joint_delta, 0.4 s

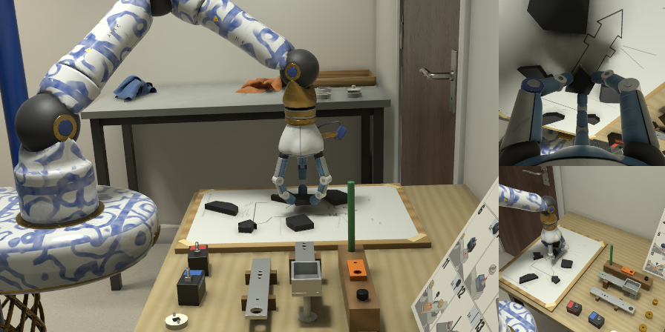R joints -54 46 -57 103 46 58 71, 511 109 35, -1 1 -100, -5 -100 -1, 33, tips 0 -24 146, 22 12 146, -21 13 146. Torso joints 474. Base. Camera 495 -1090 454, -7 96 -28, 100 6 -5

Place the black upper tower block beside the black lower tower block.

R503505502494503502506485t500508497i488495495m510496495 B500500500
